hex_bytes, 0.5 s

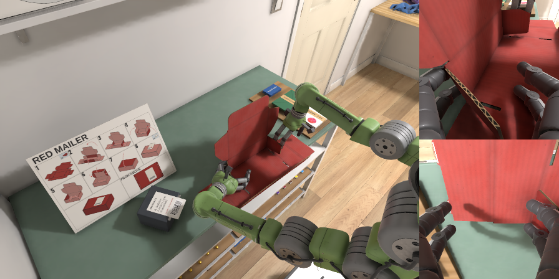R 337 858 813, -6 99 8, -78 1 -62, 99, tips 18 -58 147, 18 57 147, -18 59 146, -18 -58 146. L 106 869 646, 49 33 81, 83 11 -54, 72, tips 19 44 147, 18 -43 147, -18 -44 146, -18 45 146. Base. Camera 1703, 0 73 68, 100 0 0

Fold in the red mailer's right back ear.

7DDADE80180080080034F8008008008008008008008008008008008007FE7FF7FC8008008008B78008008008008008008008008008007F180C800800800
